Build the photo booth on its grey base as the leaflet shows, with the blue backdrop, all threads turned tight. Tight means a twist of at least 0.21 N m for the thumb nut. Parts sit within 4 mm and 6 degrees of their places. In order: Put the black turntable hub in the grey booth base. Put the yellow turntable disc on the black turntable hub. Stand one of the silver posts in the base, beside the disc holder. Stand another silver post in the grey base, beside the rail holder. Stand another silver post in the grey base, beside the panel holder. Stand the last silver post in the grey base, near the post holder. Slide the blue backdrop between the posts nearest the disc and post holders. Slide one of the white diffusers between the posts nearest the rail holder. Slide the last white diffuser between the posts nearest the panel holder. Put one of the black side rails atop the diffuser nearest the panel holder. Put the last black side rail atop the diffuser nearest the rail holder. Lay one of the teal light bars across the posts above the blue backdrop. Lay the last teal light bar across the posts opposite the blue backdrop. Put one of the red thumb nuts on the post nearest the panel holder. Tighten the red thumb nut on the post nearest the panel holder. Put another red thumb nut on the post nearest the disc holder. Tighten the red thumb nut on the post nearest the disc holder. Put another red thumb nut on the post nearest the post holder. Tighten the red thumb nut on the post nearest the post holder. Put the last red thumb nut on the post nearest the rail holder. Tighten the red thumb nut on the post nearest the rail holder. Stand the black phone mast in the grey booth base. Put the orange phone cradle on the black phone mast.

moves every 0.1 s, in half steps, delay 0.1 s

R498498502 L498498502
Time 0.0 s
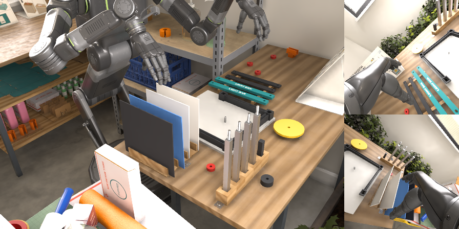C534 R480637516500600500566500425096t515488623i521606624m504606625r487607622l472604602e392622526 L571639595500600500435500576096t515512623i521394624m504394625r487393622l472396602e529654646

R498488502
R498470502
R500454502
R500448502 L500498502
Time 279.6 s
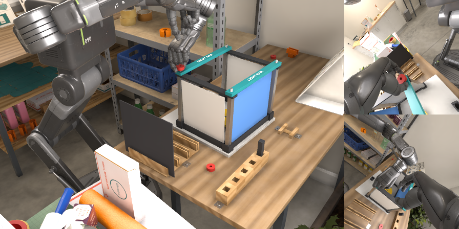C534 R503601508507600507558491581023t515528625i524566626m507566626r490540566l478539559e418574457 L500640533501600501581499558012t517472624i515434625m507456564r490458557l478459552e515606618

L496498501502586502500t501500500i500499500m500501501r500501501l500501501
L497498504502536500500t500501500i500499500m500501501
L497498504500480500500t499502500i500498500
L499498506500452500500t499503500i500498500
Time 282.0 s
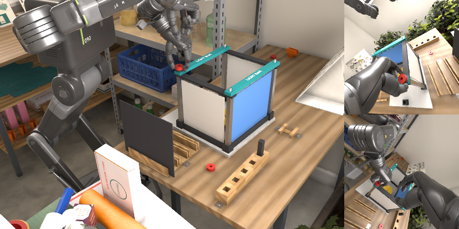C534 R502601508507600507558491581023t515528625i524566626m507566626r490540566l478539559e418574457 L500640532499600499407499536015t515475624i515432626m506457573r490460566l478461560e514594612

Lt501495499i501507498m500500499r500500499l501500498
Lt502490498i502512497m500500497r500500497
Lt502488497l501499497
L498498502t501487497i501512497m500500497r500500497
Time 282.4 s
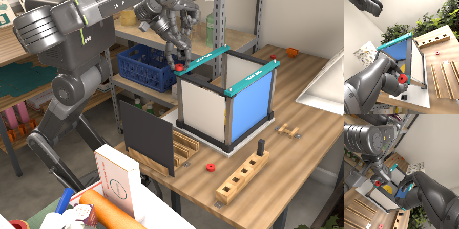C534 R503601508507600507558491581023t515528625i524566626m507566626r490540566l478539559e418574457 L500640533499600500403499526013t515474624i516434625m506457572r490460565l479461558e514593609

L498498502500506500500m500500497r500500497l501500497
L498498502500518500500m500500497r500500497l500500498
L500500502500540500500t502488497m500500497r500500497l500500498
L499500504500572500500m500500497r500500497l500500498e508504564
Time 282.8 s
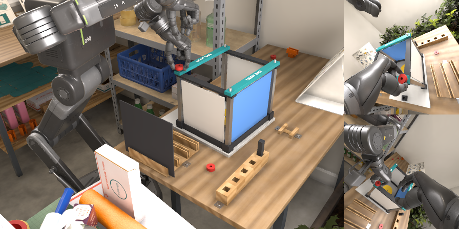C534 R502601508507600507558491581023t515528625i524566626m507566626r490540566l478539559e418574457 L500640532499600500405499531012t515473624i515435625m506457568r490460561l479461555e514593610

L499498504500594500500
L499498504500606500500t499489497m500500497r500499498l500499498
L499498504498606502500
L500498502498604502500
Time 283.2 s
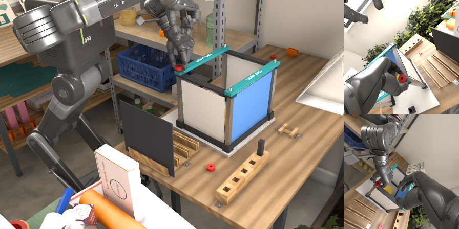C534 R503601508507600507558491581023t515528625i524566626m507566626r490540566l478539559e418574457 L500641533500600502436498577012t517473624i515434625m506457565r491460558l479460553e516595624

L500498502498600502500m500499499r499499499l500499499
L498498502498598500500
L498498502498598500500
L498498500500602502500t498489498m500499500r500499499
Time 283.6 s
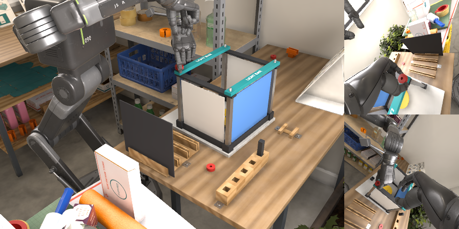C534 R503601508507600507558491581023t515528625i524566626m507566626r490540566l478539559e418574457 L500641533500600502500498600012t517473624i515434625m506456563r490459557l478459551e516600633

L500498500500604502500
L500498500500608500500e501520436
L498500502498608500500t497491497i502511497r500499500
L498500502498608500500t497493498i502509498
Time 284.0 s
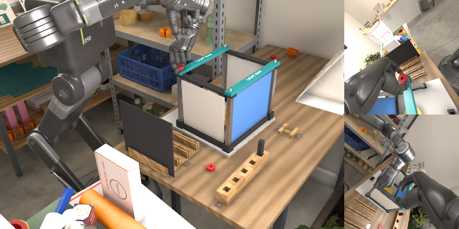C534 R503601508507600506558491581023t515528625i524566626m507566626r490540566l478539559e418574457 L500640533500600502564499577013t517472624i515434625m507455563r490458556l478459551e516606624

L498500502500602500500t497496499i501506499
L498500502500592500500t500499500i500502500e484494411
L498500502500572500500t501500500i499500500r500501500
L500500502500534498500t500501500i500499500
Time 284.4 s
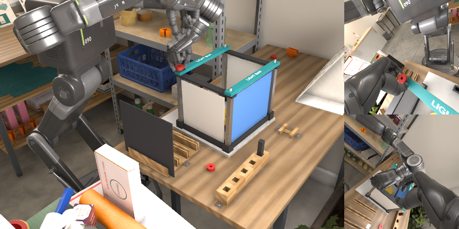C534 R503601508507600507558491581023t515528625i524566626m507566626r490540566l478539559e418574457 L500640532500600500598500519014t517473624i515434626m507455563r490457556l478459551e514607607

L499500504502500498500t499502500i500498500
L501500504502480498500t499503500i500497499
L501500504500476500500t499504500i500497499
L500500502500476500500t499504500
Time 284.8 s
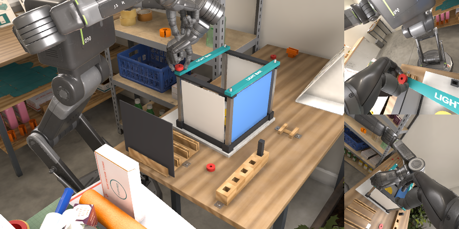C534 R502601508507600507558491581023t515528625i524566626m507566626r490540566l478539559e418574457 L500640532500600501600500509016t517474624i515431625m507455563r490458556l478459551e513606604

L500500502500468500500t499504500i500499500e506500531
L500500502500438498500
L499500504500406498500
L499498506498386500500t501502501e511494598
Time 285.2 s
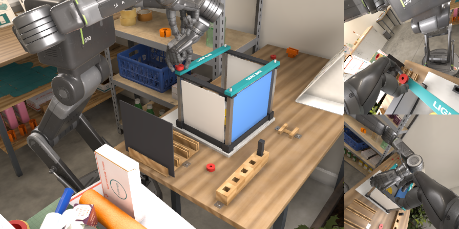C534 R502600508507600507558491581023t515528625i524566626m507566626r490540566l478539559e418573457 L500640532501600501594499534021t516478624i515429625m507455563r490458556l478459551e514606611

L497498506498384500500
L497498504498388500500t502501501
L496500501498394502500t502500500e498464558
L498500502498398502500t502499500
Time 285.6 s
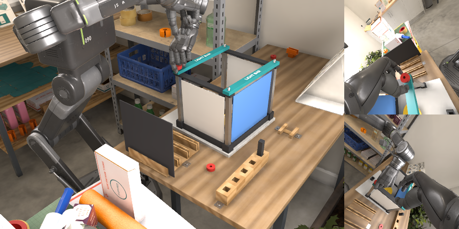C534 R503601508507600507558491581023t515528625i524566626m507566626r490540566l478539559e418574457 L500640533501600502545497589022t516480625i515429625m507455563r490458556l478459551e516604628

L496500501498402500500e498474514
L496500501498402498500t502499500
L496500499498398498500
L498498500500394500500t500499500m500501502r500500502l500501501
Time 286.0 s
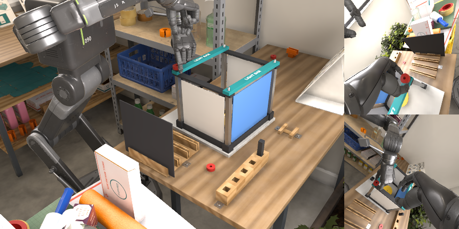C534 R503600508507600507558491581023t515528625i524566626m507566626r490540566l478539559e418574457 L500640533499600502478498598021t517479625i515429625m507455563r490458556l478459551e515598632

L498496500500388500500t498499500m500501506
L500498500500390498500t497496500i500503501m500501511r500502509l501502508
L498498500501400496500t498495500
L500496500501430496500t499495500i500505500e487484428
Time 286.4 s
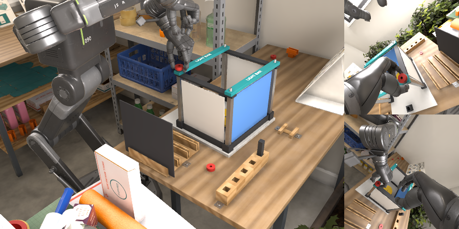C534 R503601508507600507558491581023t515528625i524566626m507566626r490540566l478539559e418574457 L500641533498600500419498558019t516477624i515430625m507456569r490459560l478460554e515594619

L498496502502488498500t500495499i501506499m500500501l500500501
L499498504502544500500t501491498i502510498m500500497r500499498l500500498
L499500506500586500500t501488497i502512497r500500497
L499498506500606500500t500490497i501510497m500500497r500500497l501500497e508516592
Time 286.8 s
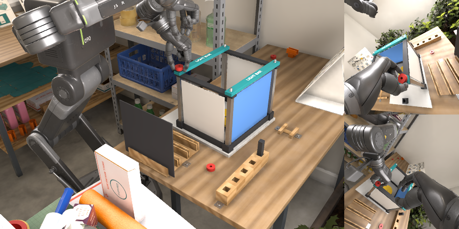C534 R502601508507600507558491581023t515528625i524566626m507566626r490540566l478539559e418574457 L500641532499600501411499545013t515473624i515433626m507457573r490460565l479461559e514593614

L499496504500614500500t499491498i501509498m500500497r500500497
L500496502498612500500t499492498i501508498m500500497r500500497l501499498e499514568
L500496500498606500500i501509498m500500497r500500497l500500498
L498496500498602500500i501508498m500500497r500500497l500500498
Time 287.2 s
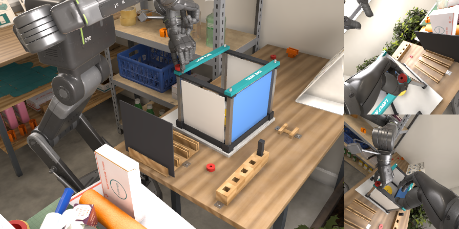C534 R503601508507600507558491581023t515528625i524566626m507566626r490540566l478539559e418574457 L500641533500600502463498593012t516472624i515434625m507456569r490460561l479461555e515596630

L498496500498598502500t499493499m500500497l500500498
L500496500498598502500t497494499i501507499m500500497r499499498l500499498
L500498500500600502500t495494499i501506499m500499498l500499499
L498498500500608500500t494495499i501505499m500499500r499498500l500499500
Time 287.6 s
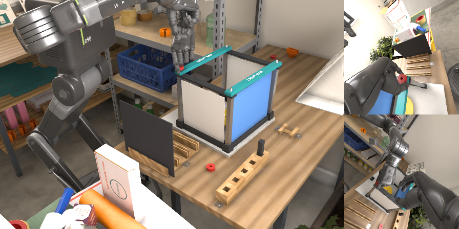C534 R503600508507600507558491581023t515528625i524566626m507566626r490540566l478539559e418574457 L500641533500600502529498596012t519473625i515434625m507456565r490460558l479460553e516601631

L498498500500604502500m500500502r500499501l500500501
L500498498498582502500t496498500i500501500m500500503r500500502l500500502
L498498500500492500500t494502500i500497501m499501504r500500503l501501503
Lm499501505r500501504l501501503
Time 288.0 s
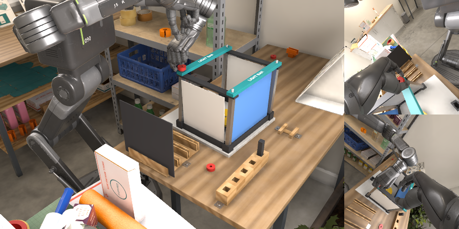C534 R502600509507600506558491581023t515528625i524566626m507566626r490540566l478539559e418574457 L500640533500600501581499558007t523469624i516438625m507456566r490459559l478460553e515607619

Lm500500505r500501504l501501503
L500498500
Lr500500502l500500502
L498498500t494502500i499499500m500500502r500500502l500500502
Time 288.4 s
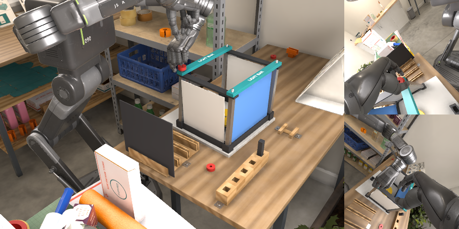C534 R503601508507600507558491581023t515528625i524566626m507566626r490540566l478539559e418574457 L499641533500600502571499570010t520470624i516435626m507456572r490460564l479461557e516606622

Lt493502500r500500502
Lt492502500
Lt492502500m500500501
Lt491502500
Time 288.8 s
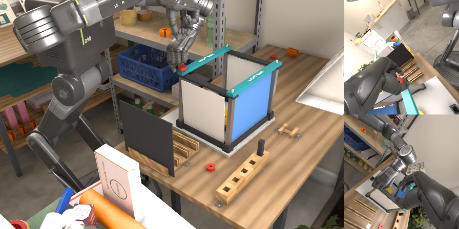C534 R503601508507600507558491581023t515528625i524566626m507566626r490540566l478539559e418574457 L499641533500600502571499570011t519471624i515434626m507457574r490460566l479461559e516606623

Lt491509500i500495500
Lt490510500
Lt490511500
Lt489509500i500498500
Lt489509499
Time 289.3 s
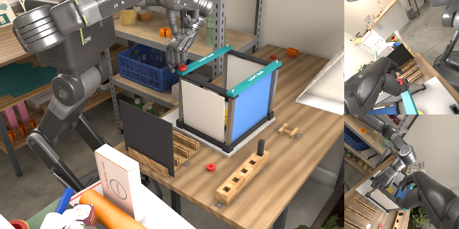C534 R502600508507600507558491581023t515528625i524566626m507566626r490540566l478539559e418574457 L499641533500600502571499570018t518476624i515429626m507456574r490460566l479461559e516606623

Lt488508499
hold
hold
Lt488505500
Lt487505500
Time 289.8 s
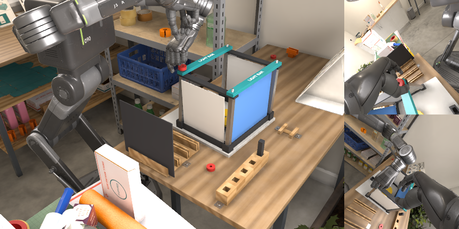C534 R502600508507600507558491581023t515528625i524566626m507566626r490540566l478539559e418574457 L498640534500600502571499570023t517480625i515428626m507456574r490460566l479461559e516606623

hold
Lt487503499
Lt487503499
Lt486502499
L500498500500500500500
hold
Lt487501498
hold
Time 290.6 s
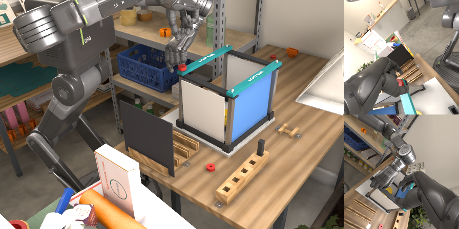C534 R502600508507600507558491581023t515528625i524566626m507566626r490540566l478539559e418574457 L498640534499600502571499571023t514480625i515428626m507456574r490460566l479461559e516606623

Lt488502498i500498500
Lt489505498i500495499
Li500496500
Lt489506499
hold
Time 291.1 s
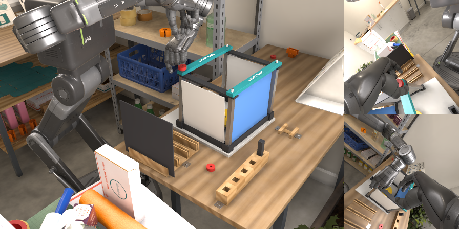C534 R502600508507600507558491581023t515528625i524566626m507566626r490540566l478539559e418574457 L498641534499600502571499571027t514482624i515424626m507456574r490460566l479461559e516607623

L508490497
L513484496499502496500
L513476496t490504499
L502478498t504499501
L498476502t510497501
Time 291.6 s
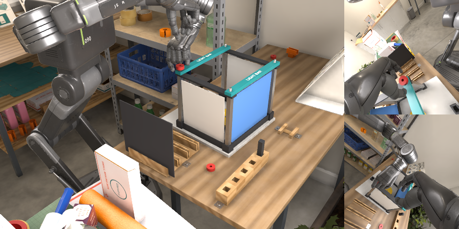C534 R503601508507600507558491581023t515528625i524566626m507566626r490540566l478539559e418574457 L500638533501600501571499570031t504486623i515424626m507456574r490460566l479461559e516605622

L496478503
L496484503t505498500
L498492502
hold
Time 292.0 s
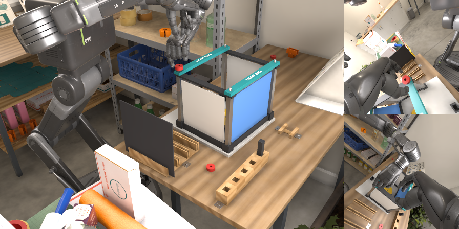C534 R502600508507600507558491581023t515528625i524566626m507566626r490540566l478539559e418574457 L500635533501600501571498570028t514484624i515424626m507456574r490460566l479461559e516604622

hold
hold
hold
L498498498498500502500
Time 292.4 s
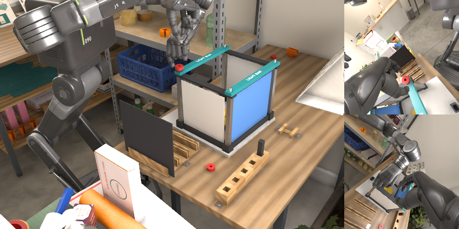C534 R503601508507600507558491581023t515528625i524566626m507566626r490540566l478539559e418574457 L500634533501600501571498570028t515483624i515424626m507456574r490460566l479461559e516603622

L501500496
L500506498
L500510502
L497512504
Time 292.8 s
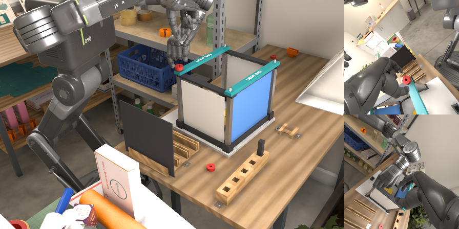C534 R503601508507600507558491581023t515528625i524566626m507566626r490540566l478539559e418574457 L500635532500600501571500570028t515483624i515424626m507456574r490460566l479461559e516604621

L498510502
L498510502
L498510502
L498510502
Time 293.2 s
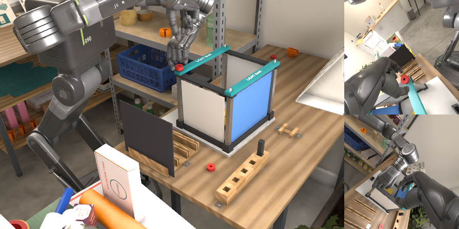C534 R503601508507600507558491581023t515528625i524566626m507566626r490540566l478539559e418574457 L500638532500600501571500570028t515483624i515424626m507456574r490460566l479461559e516606622

L500510502
L500508502
hold
L498498502
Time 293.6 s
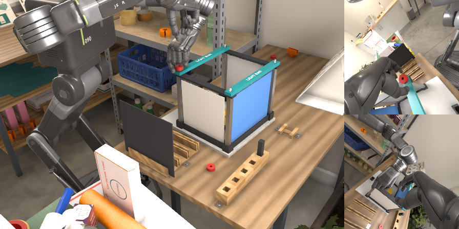C534 R503601508507600507558491581023t515528625i524566626m507566626r490540566l478539559e418574457 L500640532500600501571500570028t515483624i515424626m507456574r490460566l479461559e516607622

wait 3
Lt500499500i500503500
Lt500493500i500506500
Lt500489500i500506500
Lt500494500i500506500
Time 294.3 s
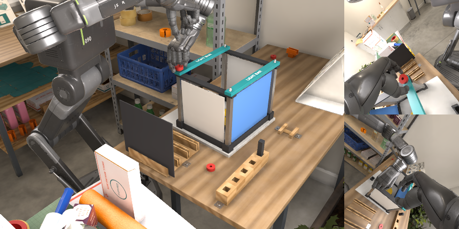C534 R503601508507600507558491581023t515528625i524566626m507566626r490540566l478539559e418574457 L500640532500600501571500570022t515479624i515428626m507456574r490460566l479461559e516607622

Lt500497500i500505500
Li500503499
Lt501494499i501507498m500500499r500500499l500500499
Lt501489497i501511497m500500497r500500497l500500497
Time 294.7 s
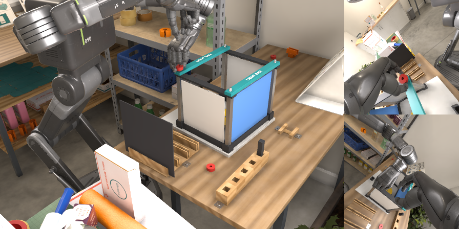C534 R503601508507600507558491581023t515528625i524566626m507566626r490540566l478539559e418574457 L500640532500600501571500570015t515475624i515433625m507456574r490460566l479461559e516607622

Lt501487497i501512497l501500497
Lm500500497r500500497
Li502512497m500500497r500500497l501499498
Lt501488497m500500497l501499498
